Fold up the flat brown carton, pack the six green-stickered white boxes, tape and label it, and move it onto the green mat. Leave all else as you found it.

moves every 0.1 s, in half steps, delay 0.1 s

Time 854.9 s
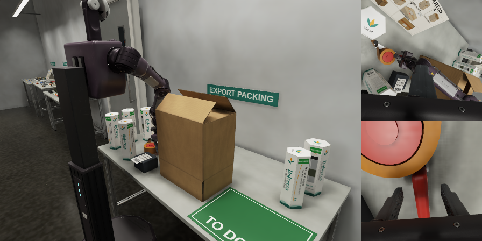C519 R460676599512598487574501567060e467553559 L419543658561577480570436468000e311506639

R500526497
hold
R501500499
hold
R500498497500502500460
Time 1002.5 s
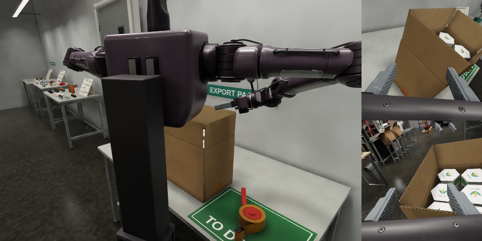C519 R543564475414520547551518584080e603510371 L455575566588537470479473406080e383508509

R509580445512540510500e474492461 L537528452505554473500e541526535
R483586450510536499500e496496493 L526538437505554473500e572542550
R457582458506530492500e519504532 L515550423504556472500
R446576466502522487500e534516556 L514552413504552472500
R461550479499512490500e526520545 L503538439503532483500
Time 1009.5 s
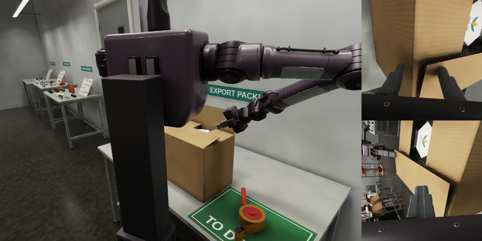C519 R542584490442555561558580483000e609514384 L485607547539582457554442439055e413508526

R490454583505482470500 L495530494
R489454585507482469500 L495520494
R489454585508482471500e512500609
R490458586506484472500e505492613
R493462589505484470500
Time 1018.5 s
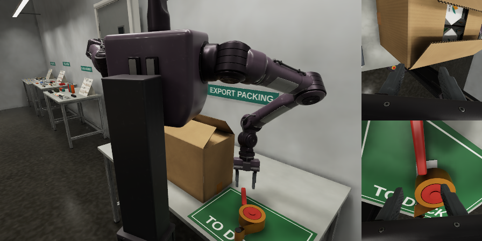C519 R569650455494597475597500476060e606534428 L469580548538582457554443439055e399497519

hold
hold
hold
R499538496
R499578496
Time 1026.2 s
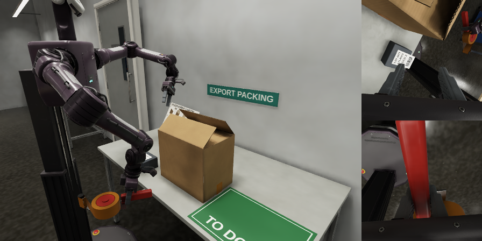C519 R438654440475597494524500403022e431536396 L474580572480582446471443423055e415497621

R583446466512492475500 L508498479491466522540
R600436460514490471500 L511498473489460527540
R599438468514492471500 L511498473491458528540
R601434476515492469500 L511498473489460527540
R601430482515490469500 L511496476489460527527
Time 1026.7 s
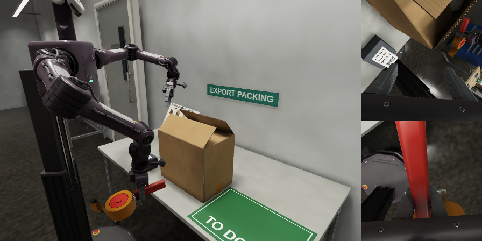C519 R461640433500600505531504405022e421524384 L477580566483573434510435425090e415503622

R601430490514490468500 L511494479491458525500
R599430497514490468500 L513494479491458525500
R600428504515490466500 L513494479489460527500
R602428511517490468500e496486496 L512494478489460527500
R601428517517490468500e507488502 L513492476489458527500
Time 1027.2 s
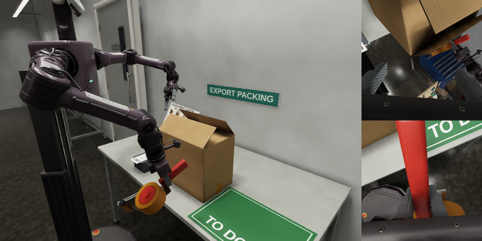C519 R490622432530593521543507410022e415519379 L481578560493563423553436444110e410511625

R600426524514492468500e514492506 L515492478489460527500
R595426531514492468500e521498511 L513492479489460527500
R595426540514490468500e528502515 L513492479491458525500
R592428542514490468500e531506518 L515492481491458525500
R591428549515492469500e535510522 L515490481489460527500
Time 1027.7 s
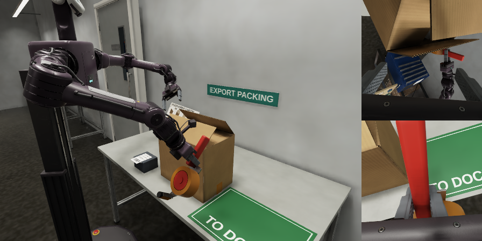C519 R518603440554575538553505416022e420518382 L486577553510556418584450477110e403517628

R586430553514492471500e543510528 L513490479489460527500
R586432559514492471500e544512532 L515490481489458527500
R583432565514492471500e547514538 L515490481489458527500
R580434567514492471500e551516545 L515490481489460527500
R577434570512492472500e556520554 L515490481489460527500
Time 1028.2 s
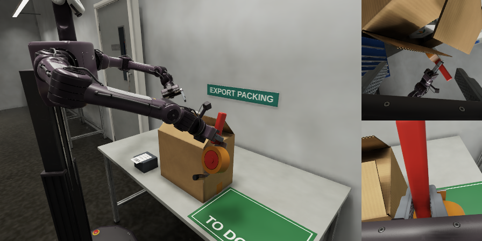C519 R543584456568551553561501421022e431522390 L491574548528553420595474516110e399519629

R574436573512492472500e558522561 L515490481489460527500
R573438577514494474500e557520570 L513490482491460525500
R566444573511494476500e553520574 L510492482492462524500
R538462546506496486500e535512552 L506494489495476515500
Re512506522
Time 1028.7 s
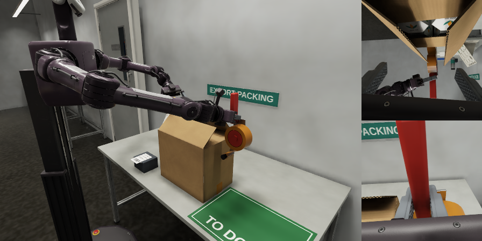C519 R563569476573527563566494425022e443526406 L495572543544554428586499551110e398520629

L496496498
R492496497500500497500
hold
hold
hold
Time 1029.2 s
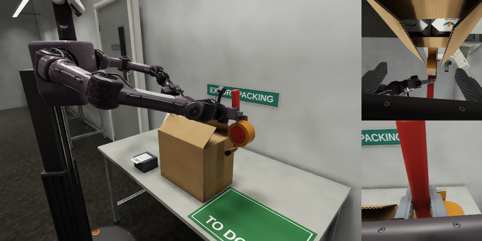C519 R563569476573526563566494425022e443527405 L495572543544555429585499552110e399520629

hold
R496494501
L496498501
hold
R496496498500500497500 L497500500
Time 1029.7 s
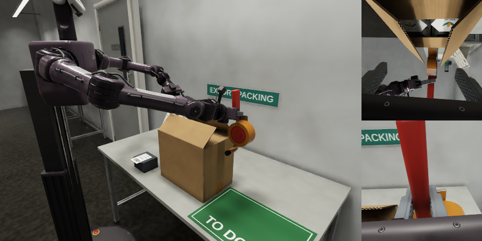C519 R563569477573526563566494425022e443527405 L496572543544555429585499552110e398520629

hold
hold
R497496500500500500500 L496532498
L494566500
R494496500497500500500 L494578500499500501500
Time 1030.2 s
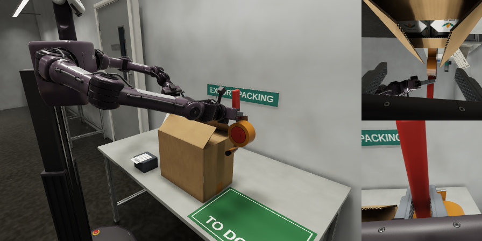C519 R563569476573526563566494425022e443527406 L496578543544555429585500552110e399523628

L496576501497500500480
L493574501492512497500e522526485
R497498497499500501500 L490572501486524494500
R499498499 L491566503486528494500
R497498503 L493558504487528495500
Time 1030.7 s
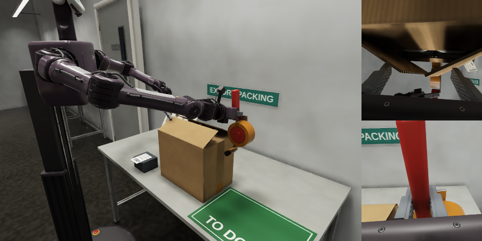C519 R563569476573528562566494425022e443526406 L495597543537547420591500542090e405530624

R488502511 L494544503493520498500
R483506516 L493532501497512500500
R486504511 L492520500
hold
L493514501503500503500
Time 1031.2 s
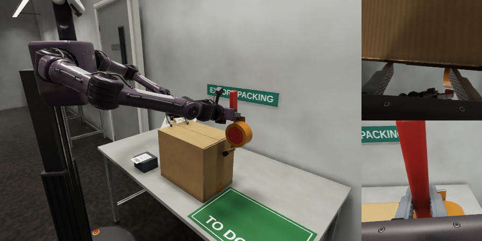C519 R561571479573528562566494425022e443527405 L495604543527540413596499529090e409534621

hold
R499496501 L494514503
hold
hold
R499494499
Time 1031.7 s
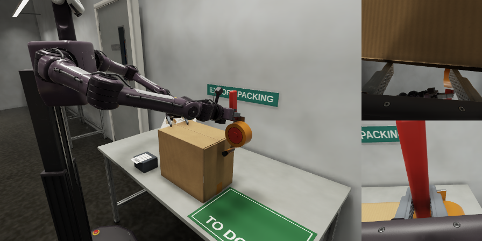C519 R561570479573528562566494425022e443527405 L495604543526540412596500529090e409534620

Re506502503 Le506508500
Re504508499 L493512501e503514503
Re503516497 Le500520506
Re501518499 L494512503e498522504
Re501520499 Le498524504
